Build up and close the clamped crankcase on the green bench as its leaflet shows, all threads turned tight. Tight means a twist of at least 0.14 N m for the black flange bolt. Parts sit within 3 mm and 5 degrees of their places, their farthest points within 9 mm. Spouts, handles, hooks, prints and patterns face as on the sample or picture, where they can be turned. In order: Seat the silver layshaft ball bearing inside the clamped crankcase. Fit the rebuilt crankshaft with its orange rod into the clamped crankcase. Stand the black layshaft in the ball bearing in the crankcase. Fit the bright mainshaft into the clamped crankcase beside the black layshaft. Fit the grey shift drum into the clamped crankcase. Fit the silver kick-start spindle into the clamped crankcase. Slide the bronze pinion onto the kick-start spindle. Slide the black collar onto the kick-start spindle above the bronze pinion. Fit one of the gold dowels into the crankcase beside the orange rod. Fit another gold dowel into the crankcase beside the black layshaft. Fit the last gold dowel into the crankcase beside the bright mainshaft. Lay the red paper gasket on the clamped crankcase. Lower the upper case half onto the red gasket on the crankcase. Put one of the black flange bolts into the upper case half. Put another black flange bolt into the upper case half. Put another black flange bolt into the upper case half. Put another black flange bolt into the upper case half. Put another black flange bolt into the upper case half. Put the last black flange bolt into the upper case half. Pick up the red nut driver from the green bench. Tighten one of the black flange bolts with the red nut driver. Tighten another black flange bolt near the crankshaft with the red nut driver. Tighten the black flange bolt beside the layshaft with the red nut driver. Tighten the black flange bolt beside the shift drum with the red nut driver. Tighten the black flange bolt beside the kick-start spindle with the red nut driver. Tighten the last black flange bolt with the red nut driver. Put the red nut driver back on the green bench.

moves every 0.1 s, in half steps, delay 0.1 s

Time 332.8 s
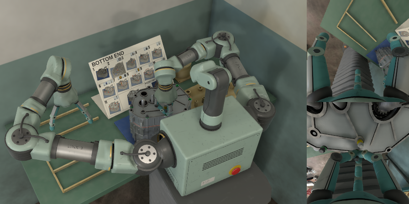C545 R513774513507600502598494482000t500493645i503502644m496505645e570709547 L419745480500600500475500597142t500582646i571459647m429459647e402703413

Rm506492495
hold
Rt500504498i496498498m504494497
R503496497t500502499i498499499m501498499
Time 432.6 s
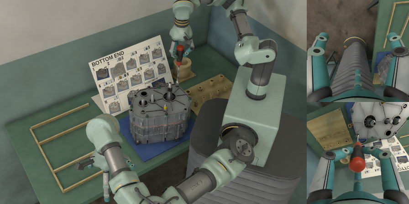C545 R527731561500600500403500524028t500478646i519511646m481511646e584684600 L463745413500600500414500552142t500582646i571459647m429459647e498703354

Rt500509496i487493494
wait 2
R503496499500548500500
R503496499500598500500
R503496499500640500500
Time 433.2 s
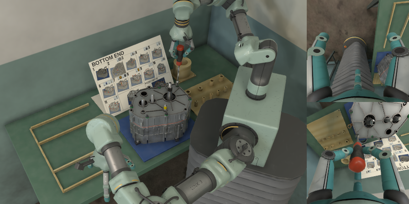C545 R527731561500600500406500533028t500478646i519510646m481510646e584684600 L463745413500600500414500552142t500582646i571459647m429459647e498703354

R502496501500658500500
R502496501500664500500
R504496501500668500500
R504496499500668500500
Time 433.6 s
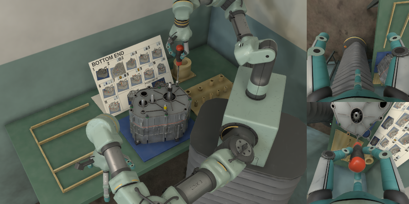C545 R527730561500600500471500596028t500478646i519510646m482510646e583686601 L463745413500600500414500552142t500582646i571459647m429459647e498703354

R503496499500668500500
R503496499500668500500
R503498499499668502500e493510502
R503496499499668502500
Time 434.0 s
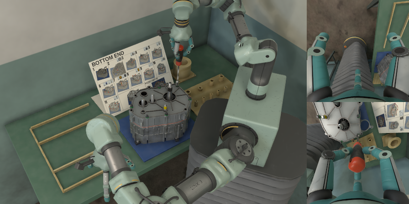C545 R527730561500600500548500588028t500478646i519510646m482510646e582688602 L463745413500600500414500552142t500582646i571459647m429459647e498703354

R503496499500666500500
R503496499500666500500
R503498499500666500500
R503496499500668500500
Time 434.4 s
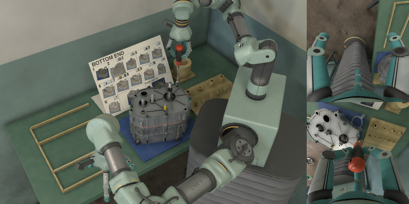C545 R527730561500600500598500518028t500478646i519510646m482510646e581689602 L463745413500600500414500552142t500582646i571459647m429459647e498703354

R503498499500668500500
R502496501500668500500i487495494m512493494
R502496501500668500500
R503496499500668500500
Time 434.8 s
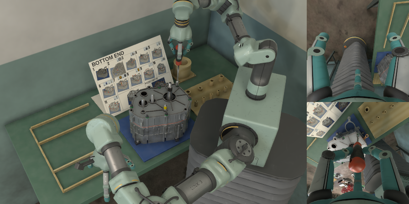C545 R527730561500600500568500426028t500478646i519510646m481510646e579693603 L463745413500600500414500552142t500582646i571459647m429459647e498703354

R503498499500668500500
R503498499500666500500
R503496499499666502500
R503496499499666502500
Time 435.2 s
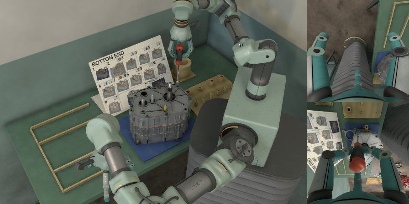C545 R527731561500600500496500400028t500478646i519511646m481510646e578695603 L463745413500600500414500552142t500582646i571459647m429459647e498703354

R503496499500668500500
R503496499500668500500
R502496501500660500500t500507497i490495496m509494496
R502498501500618500500t500502499i497498499m503498499
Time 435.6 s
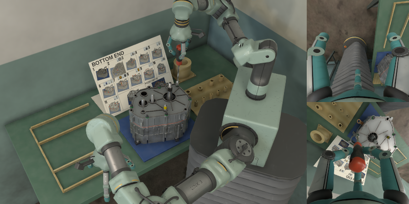C545 R527730561500600500414500450028t500478646i519510646m481510646e575700604 L463745413500600500414500552142t500582646i571459647m429459647e498703354

Rt500499500i501500500m499500500
Rt500498500i502501500m498501500
R504498499500510500500t500498500i502502500m498501500
hold
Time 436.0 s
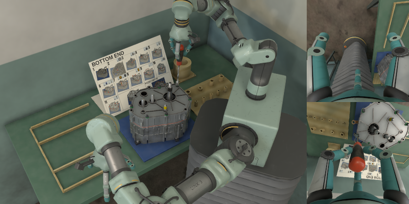C545 R527730561500600500403500477032t500475646i521511646m479511646e574701604 L463745413500600500414500552142t500582646i571459647m429459647e498703354

R503498499500492500500m498501500
R503498499500450500500t500499500i501501500m498501500
R503498499500402500500i501501500m498501500
R503498499500362500500m499501500
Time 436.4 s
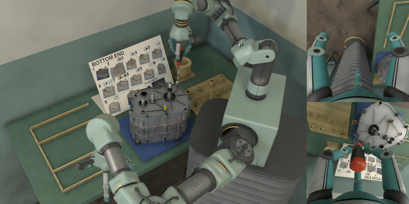C545 R527730561500600500409500459036t500474646i522513646m477512646e575700604 L463745413500600500414500552142t500582646i571459647m429459647e498703354

R503498499500344500500t500499500
R502498501500336500500
R502498501500334500500
R502498501500334500500
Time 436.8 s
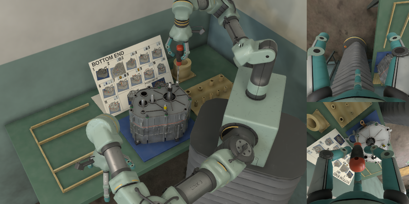C545 R527731561500600500471500404037t500473646i523513646m477513646e577696603 L463745413500600500414500552142t500582646i571459647m429459647e498703354

R504498499500334500500
R504498499500332500500
R504498499500332500500
R503498499500332500500
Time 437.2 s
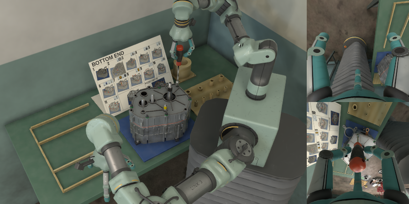C545 R527731561500600500547500412037t500473646i523513646m477513646e578694603 L463745413500600500414500552142t500582646i571459647m429459647e498703354

R502498501500332500500
R502498501500334500500
R502498501500334500500
R503498499500334500500
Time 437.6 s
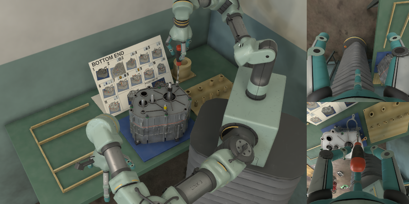C545 R527731561500600500600500492037t500473646i523513646m477513646e580691602 L463745413500600500414500552142t500582646i571459647m429459647e498703354

R503498499500332500500
R503498499500332500500
R502498501500332500500
R502498501500332500500
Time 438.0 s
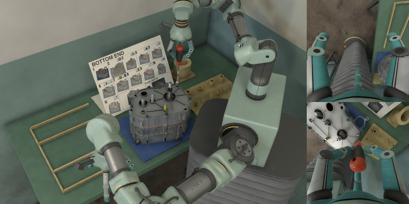C545 R527731561500600500576500565037t500473646i523513646m477513646e581689602 L463745413500600500414500552142t500582646i571459647m429459647e498703354

R503498499500332500500
R503498499500332500500
R504498499500332500500
R504498501500334500500e506484494
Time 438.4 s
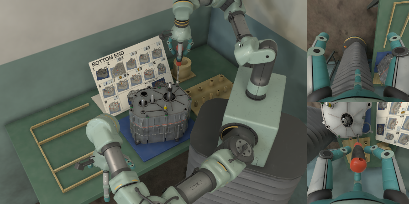C545 R527731561500600500496500600037t500473646i523513646m477513646e582687601 L463745413500600500414500552142t500582646i571459647m429459647e498703354

R504496501500334500500
R502498501500334500500
R503498499500340500500t500503500i497498500m503498500
R503498499500382500500i496498500m504498500
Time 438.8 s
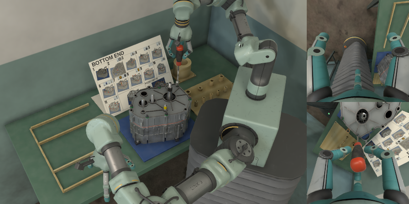C545 R527731561500600500414500551036t500474646i522513646m477513646e584684600 L463745413500600500414500552142t500582646i571459647m429459647e498703354

R503498499500430500500t500503500m504498500
Rt500503500i496498500m504498500
Rt500504501i500500501m501500500
Rt500501500i498499499m502499499
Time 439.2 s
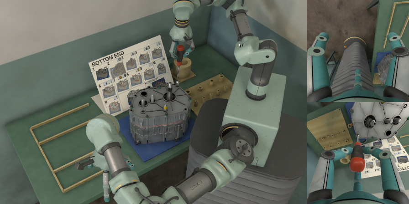C545 R527731561500600500403500523030t500477646i520511647m480511647e584684600 L463745413500600500414500552142t500582646i571459647m429459647e498703354

R502498501t500504498i492495496m508496496
Rt500507496i487492494m513492494
Rt500509495i486492493m514492493
Rt500509496i487493494m513493494
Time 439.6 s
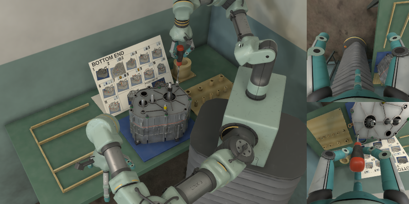C545 R527731561500600500403500523027t500477646i518510646m482510646e584684600 L463745413500600500414500552142t500582646i571459647m429459647e498703354

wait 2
R503496499500546500500
R503496499500594500500
R503496499500634500500
R502498501500650500500
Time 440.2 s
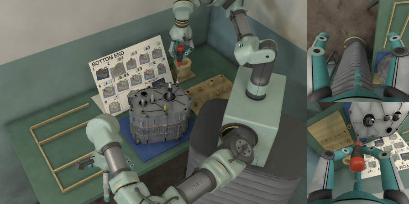C545 R527731561500600500408500540027t500478646i518510646m482510646e584684600 L463745413500600500414500552142t500582646i571459647m429459647e498703354

R502498501500654500500
R504496499500656500500e495506502
R504496499500656500500
R503496499499658502500
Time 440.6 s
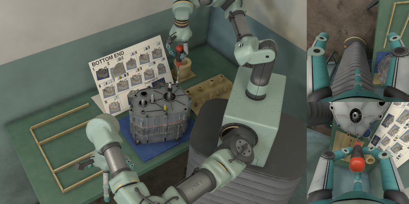C545 R527731561500600500465500594027t500478646i518510646m482510646e583686601 L463745413500600500414500552142t500582646i571459647m429459647e498703354

R503498499499658502500
R503498499499658502500m511493495
R503496499500658500500
R502496501500658500500
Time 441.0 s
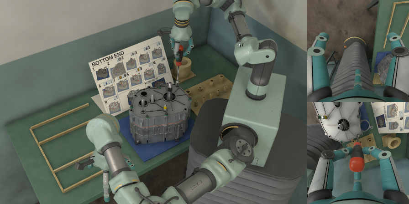C545 R527731561500600500547500588027t500478646i518510646m482510646e582688602 L463745413500600500414500552142t500582646i571459647m429459647e498703354

R502496501500658500500
R503498499500656500500
R503496499500658500500
R503498499499658502500
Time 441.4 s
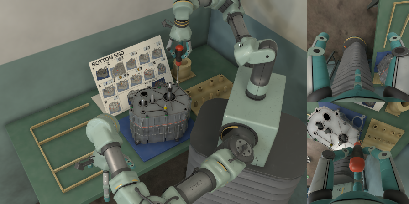C545 R527731561500600500599500513027t500478646i518510646m482510646e581690602 L463745413500600500414500552142t500582646i571459647m429459647e498703354

R503496499499658502500e491510501
R502498501500650500500t500509497i490493495m510494495
R504498499500610500500t500508497m508495496
R503498499500564500500
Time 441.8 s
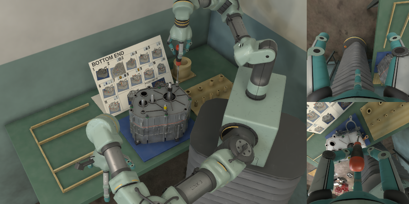C545 R527731561500600500583500444021t500480645i516509645m485508645e580692603 L463745413500600500414500552142t500582646i571459647m429459647e498703354

Ri489494495m506495497
hold
hold
hold
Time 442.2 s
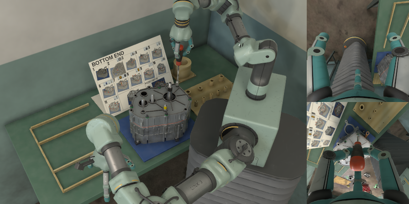C545 R527731561500600500564500423022t500480645i516510646m485508645e579692603 L463745413500600500414500552142t500582646i571459647m429459647e498703354

R504498501500524500500i488491493m508493495
R504498501500548500500
R502498501500566500500t500511495m509493495
R502498501500574500500
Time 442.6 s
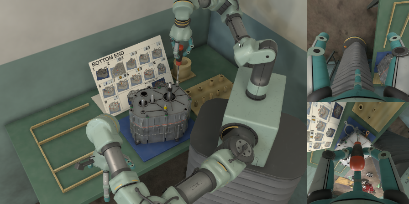C545 R527730561500600500556500417024t500478646i517510646m484508645e579693603 L463745413500600500414500552142t500582646i571459647m429459647e498703354

R503498499500576500500
R503498499499578502500i487489492
R503498499500578500500
R502498501500578500500
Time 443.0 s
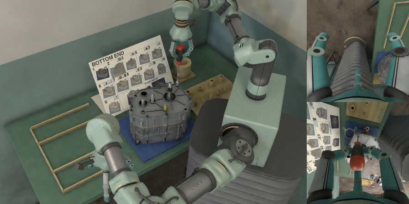C545 R527730561500600500520500402025t500477646i518510646m484509645e578694603 L463745413500600500414500552142t500582646i571459647m429459647e498703354

R504498501500578500500
R504498501499578502500
R503498499499578502500i485490492m506492496
R503498499500578500500
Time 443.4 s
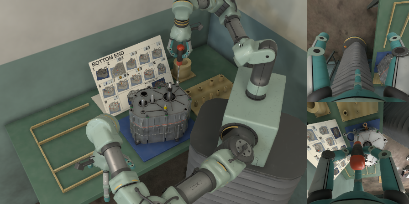C545 R527730561500600500478500402025t500477646i520509646m486510645e577696603 L463745413500600500414500552142t500582646i571459647m429459647e498703354

R503498499500578500500
R502498501500576500500t501512495i483492492m505490496
R504498499500564500500
R504498501500550500500t501512495m503490497
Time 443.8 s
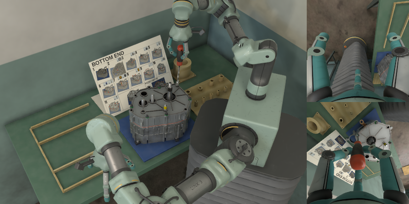C545 R527730561500600500437500422026t500477646i522508647m487510645e576697603 L463745413500600500414500552142t500582646i571459647m429459647e498703354

R504498499500536500500
R503498499500498500500
R503498499t501512495i480494491m502490497
hold
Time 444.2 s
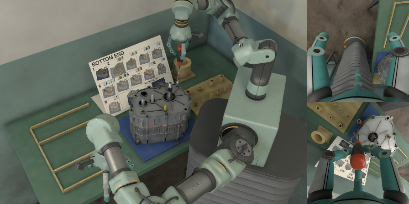C545 R527730561500600500426500433026t500477646i523507647m487509645e576698603 L463745413500600500414500552142t500582646i571459647m429459647e498703354

hold
hold
Rt501511495i483494492m504494497
Rt500505498i492497497m502496499
